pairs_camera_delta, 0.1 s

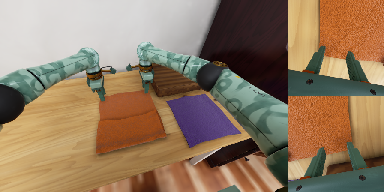R 8 -44 611, 0 74 67, -23 -65 72, 45. L -226 -1 573, 2 74 67, 22 65 -72, 45. Base. Head -14 46. Camera 1238, 0 -70 -72

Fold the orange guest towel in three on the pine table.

R: position x=-4 y=+0 z=+22 rotation rx=+2.5 ry=-0.4 rz=+0.3 | L: position x=-4 y=+0 z=+20 rotation rx=+2.5 ry=-0.4 rz=+0.3 | head pan=+0.1 tilt=+0.0
